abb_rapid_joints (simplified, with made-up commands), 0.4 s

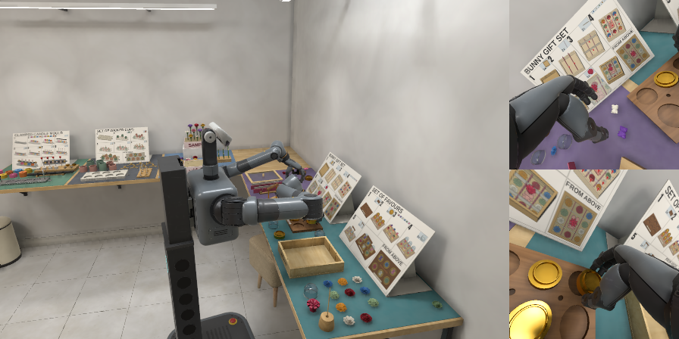R joints 85 32 -86 104 55 -97 121, 562 27 56, -1 -2 -100, 86 -51 0, 49, tips 17 14 123, 27 80 125, 6 79 124, -14 42 57. L joints 30 62 -10 112 63 -81 18, 601 306 155, 0 0 -100, -96 30 0, 62, tips 17 -7 124, 27 -86 125, 6 -86 125, -13 -40 66. Torso joints 567. Base. Camera -200 -1238 871, 32 88 -35, 94 -34 -1
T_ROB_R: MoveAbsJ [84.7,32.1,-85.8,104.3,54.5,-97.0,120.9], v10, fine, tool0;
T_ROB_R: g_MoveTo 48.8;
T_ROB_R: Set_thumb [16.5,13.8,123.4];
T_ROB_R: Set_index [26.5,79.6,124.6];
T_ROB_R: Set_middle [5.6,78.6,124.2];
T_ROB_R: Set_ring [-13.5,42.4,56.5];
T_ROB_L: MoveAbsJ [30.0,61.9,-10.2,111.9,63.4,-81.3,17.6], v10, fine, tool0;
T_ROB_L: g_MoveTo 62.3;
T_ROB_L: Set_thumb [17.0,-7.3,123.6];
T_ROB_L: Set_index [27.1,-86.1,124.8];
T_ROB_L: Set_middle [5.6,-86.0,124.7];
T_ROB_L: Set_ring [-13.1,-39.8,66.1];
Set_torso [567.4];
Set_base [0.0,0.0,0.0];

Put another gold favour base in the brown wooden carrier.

T_ROB_R: MoveAbsJ [84.1,31.7,-86.2,102.7,53.5,-95.2,120.2], v30, fine, tool0;
T_ROB_R: g_MoveTo 33.9;
T_ROB_R: Set_thumb [17.6,27.3,121.7];
T_ROB_R: Set_index [25.6,71.4,123.9];
T_ROB_R: Set_middle [5.6,72.5,122.7];
T_ROB_R: Set_ring [-13.4,42.4,56.5];
T_ROB_L: g_MoveTo 62.6;
T_ROB_L: Set_thumb [17.2,-7.5,123.6];
T_ROB_L: Set_index [27.7,-86.6,124.8];
T_ROB_L: Set_middle [5.6,-86.7,124.7];
T_ROB_L: Set_ring [-13.1,-39.8,66.2];
